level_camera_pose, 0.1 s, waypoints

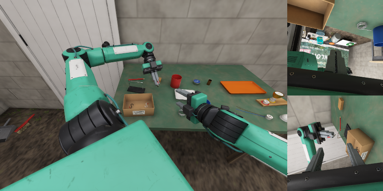R 158 342 356, -37 31 88, 15 95 -27, 56. L 75 376 513, 28 61 -74, 95 -7 30, 2. Camera 549, 0 68 73, 100 0 0
R539585339463531588515595473056 L519594378528561426595493530002

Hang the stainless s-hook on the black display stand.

R541584336463531587514595472056 L507596397512573433599492510000
